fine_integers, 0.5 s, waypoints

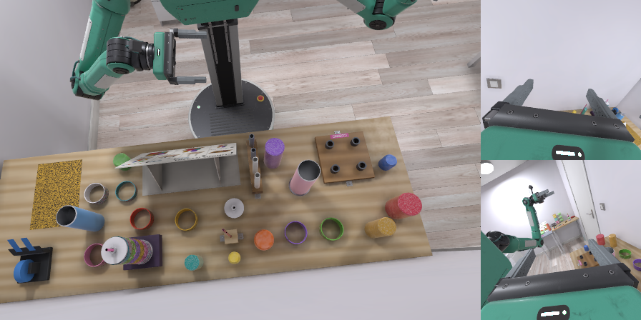R 405 -45 1352, 13 99 -7, 96 -14 -24, 110. L 474 523 1500, 93 -36 -7, -35 -93 12, 110. Base. Camera 916 17 1975, -33 0 -95, 13 99 -4
40476,-4490,135188,-14557,-9961,-10931,11000,47372,52290,150012,20656,-2614,18813,11000,0,0,0

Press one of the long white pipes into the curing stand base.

40337,-4463,135250,-14548,-9965,-10956,11000,47219,52308,150078,20646,-2627,18841,11000,4202,8227,2271
